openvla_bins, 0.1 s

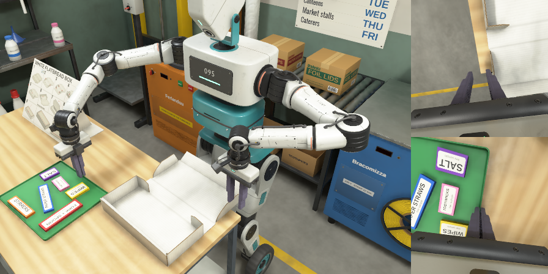R -498 145 1410, 0 81 59, 62 -47 63, 3. L 101 212 1162, 1 80 60, -72 -40 56, 35. Base. Camera 1784, -2 -80 -59

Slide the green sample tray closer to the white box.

136 124 134 128 128 128 0 128 128 128 128 128 128 70 128 128 128
